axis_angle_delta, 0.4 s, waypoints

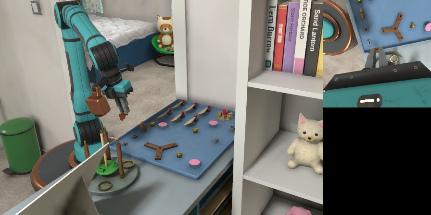R 511 -236 954, 10 22 -97, 99 -4 9, 10. Camera 1266 -1148 1494, -49 76 -42, 85 52 -6

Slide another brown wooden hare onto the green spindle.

position: 2.9 -5.4 1.4; rotation: -0.07 0.02 1.00 48.8; gripper: 0.7
